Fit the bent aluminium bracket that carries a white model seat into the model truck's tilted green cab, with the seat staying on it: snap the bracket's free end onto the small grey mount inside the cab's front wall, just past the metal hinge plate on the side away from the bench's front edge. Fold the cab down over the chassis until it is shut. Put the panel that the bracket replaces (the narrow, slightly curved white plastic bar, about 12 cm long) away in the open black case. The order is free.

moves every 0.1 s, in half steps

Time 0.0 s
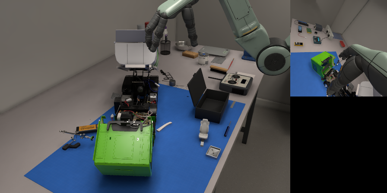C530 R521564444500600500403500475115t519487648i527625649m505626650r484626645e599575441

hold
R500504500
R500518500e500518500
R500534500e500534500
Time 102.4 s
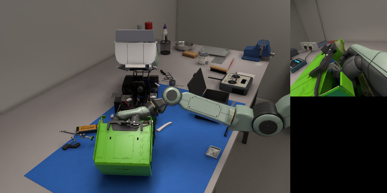C530 R472651431464569437408483534014t520536649i520585650m508553577r486551568e603632437

hold
R502498502500502500500
hold
hold
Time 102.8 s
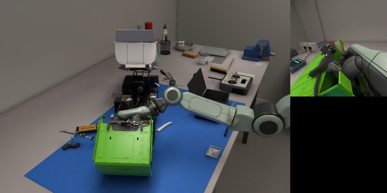C530 R472650431463569437408483535014t520536649i520585650m508553577r486551568e604632437

hold
R500498500
R500496502500498500500
R500498504
hold
R500502502
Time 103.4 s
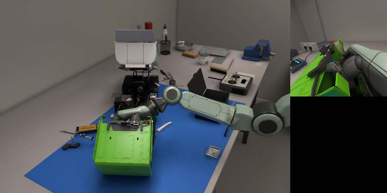C530 R472650431464568437408483534014t520536649i520585650m508553577r486551568e603632437

hold
hold
hold
Rt502525491i504475492
Rt503536485i506464487
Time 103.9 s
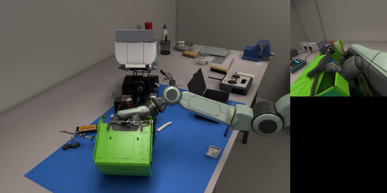C530 R472650431464568437408483534013t520537649i520584650m508553577r486551568e603632437

Rt503537484i506463486
Rt504539483i506462485
Rm500501499
hold
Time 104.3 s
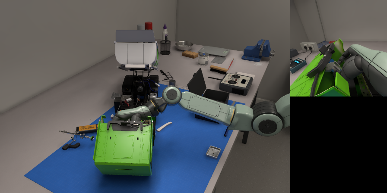C530 R472650431464568437408483534013t520538648i523584650m508554576r486551568e603632437

hold
hold
hold
R502498498500504496500
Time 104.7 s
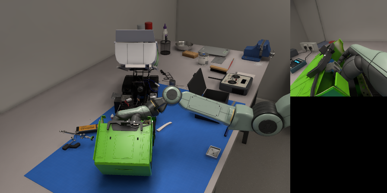C530 R472650431464569437408483535013t519538648i523584650m508554576r486551568e603632437

R502498498500506492500
R500498498503506490500
R500496500503506490500
R500496498506504492500t507538483
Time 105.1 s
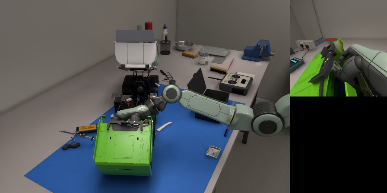C530 R472650431466572440409489539013t518538648i523584650m508554576r486551568e603631436

R500496498510502495500
R500498498508502496500
R500498500
hold
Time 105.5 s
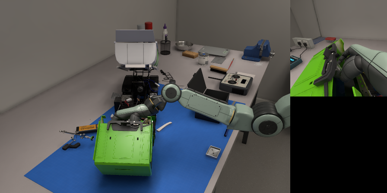C530 R472650431467575443409490540012t520538648i523584650m508554576r486551568e602631435

hold
Rt507535486i503464487r500501499
Rt506529489i501470490
Rt506525491i500474492
Rt505522493i500477494
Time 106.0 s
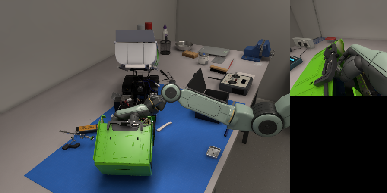C530 R472650431467575443409489539013t520537648i521584650m508554576r486552567e602630435

Rt506520494i502480495
Rt506519494i501481495
Rt506518495i501482496
Rt505517495i501483496
Rt504513497i501487497
Rt501504499i500496499
Rt500500499i500501500
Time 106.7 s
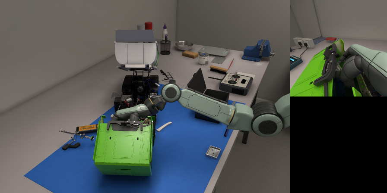C530 R472650431467575443409489539015t520536649i520586650m508554576r486552567e602630435

Rt500499500
hold
Rt500499500i500500499
Rt500497500i500502500
Rt501491500i500506500m500499504r500498504
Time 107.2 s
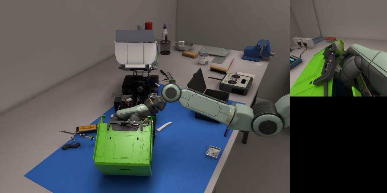C530 R472650431467575443409489539019t519533649i520588650m508554576r486552567e602631435

Rt500489500i499506500m500498508r500498506
Rt500492500i500503500m500498509r500499506
R500500500i500499500m500499508r500499507
Ri500497500m499500506r500499506
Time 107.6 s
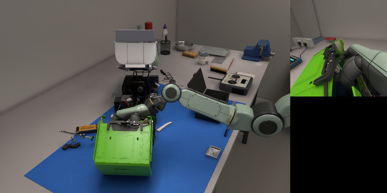C530 R472650431467575443409489539029t520524649i520592650m508552586r486550575e602631435

Ri500497500r500498505
Ri500497500r500499503
hold
hold
R502496504
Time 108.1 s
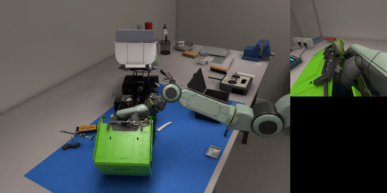C530 R472650431467575443409490539028t520524649i520589650m507552589r486548580e602631435

R501490510
R503484518
R503482522m500500501
R504478526
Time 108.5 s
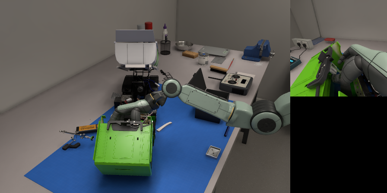C530 R473647435467575443409489539028t520524649i520589650m508552589r486548580e602630437

R504472530
R506466532
R506460534
R508454541
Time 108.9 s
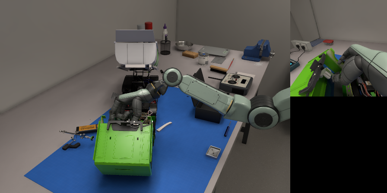C530 R474638443467575443409489540028t520524649i520589650m508552589r486548580e601627441

R507450543
R506460534
R505472524
R503486510
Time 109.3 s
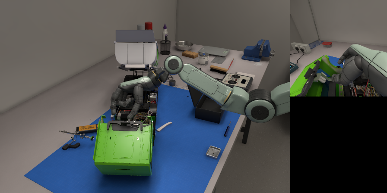C530 R476630450467575443409489540028t520524649i520589650m508552589r486548580e599623445

hold
R500500500
hold
R502496500t500498500i500502500
R508480498506498502500t500494500i500505500
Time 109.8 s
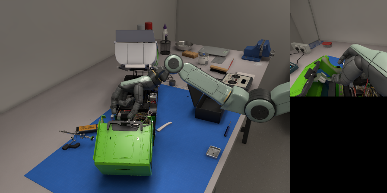C530 R476630450467575443409489539028t520524649i520589650m508552589r486548580e599623446

R516458499512498505500t500491500i499509500
R524434495518498505500t500489500i499510500
R533420490522498507500t500489500i500511500
R536428476526498508500t500488500i500511500
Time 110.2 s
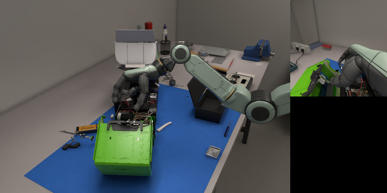C530 R481617450464580453409480537046t519512649i519601650m508552590r486548580e600624444

R536448460528496508500t500488500i500511500
R536470442530496508500t500488500i500511500
R536486428531496510500
R537494422531494510500
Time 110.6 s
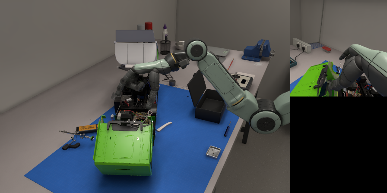C530 R489609439458586471410466529067t519497649i519615650m508552590r486548580e602630435

R539498420532496508500
R535504422532496508500
R531512426531496510500
R524528429529496510500
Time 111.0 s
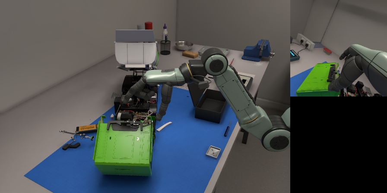C530 R496610423452588492413454517069t519496649i519616650m508552590r486548580e607639422

R516546435530496508500
R508564440532496508500
R501576446529496510500
R497580456523496509500
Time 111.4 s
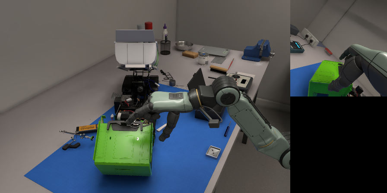C530 R498623410447584511416446502069t519496649i519616650m508552590r486548580e618648412

R494576468520498507500
R491570483512500503500
R490562493
R492548500
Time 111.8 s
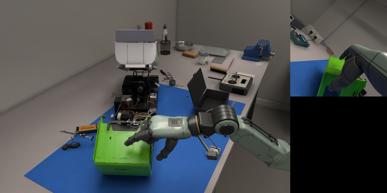C530 R496639406444581518417444496069t519496649i519616650m508552590r486548580e626653410

R494534500500498502500
R496518500
R500504500500500500500
hold
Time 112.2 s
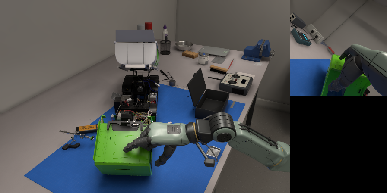C530 R495643406444581518418443496069t519496649i519616650m508552590r486548580e628654410

hold
R488500501
R478500501
R478500501
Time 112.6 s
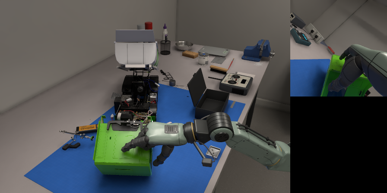C530 R493643406444581518418444496069t519496649i519616650m508552590r486548580e626653410

R484500501
R488498501
R490498501
R492492504t500503501
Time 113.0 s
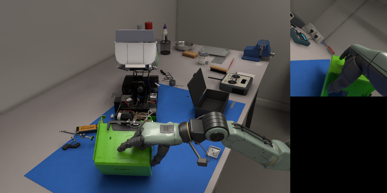C530 R490643406444581518417444496073t519492648i519616650m508552590r486548580e624652410

R496484506t500505501
R498474506498500502500t500508501
R500466508t499509501
R499458512t499510502
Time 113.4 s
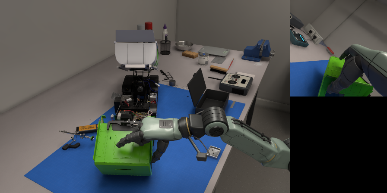C530 R490638407444581517417444497074t520491648i519616650m508552590r486548580e622651410

R499454516498500502500t499511502
R499448522t499512502
R498444530498500500500t498513502
R498442536496500500500t498514502
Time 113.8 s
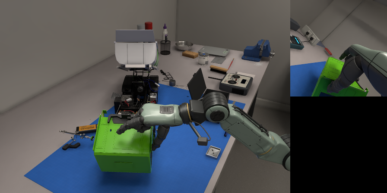C530 R490628412444581516417444498073t521492648i519616650m508552590r486548580e617648412

R498446540496500502500
R499450544t498515502
R499452546498498502500t497515502
R497456550t497515502
